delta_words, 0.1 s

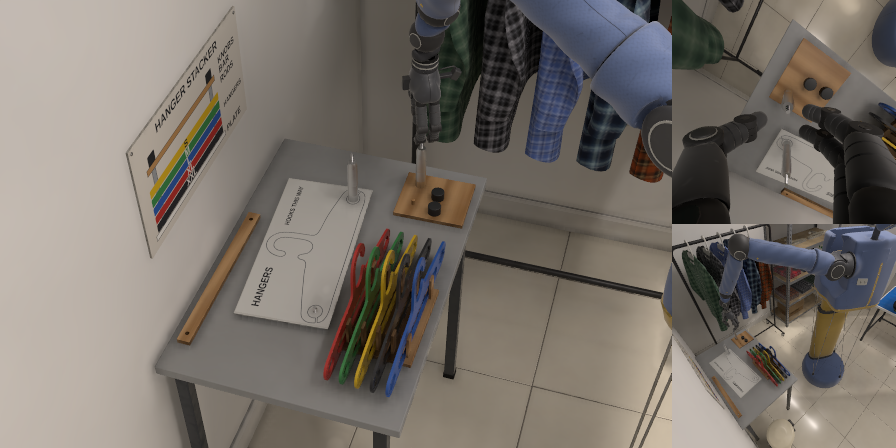R 149 1530 1851, -2 100 3, 19 4 -98, 44, tips 0 -34 176, 15 33 178, -15 32 178. Base. Camera 2504, -2 71 71, 100 3 0

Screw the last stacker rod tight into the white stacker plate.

R right 2 down 14 tipnear 2 ccw 2 tipright 1t500499500i500500500m500500500 B500500500
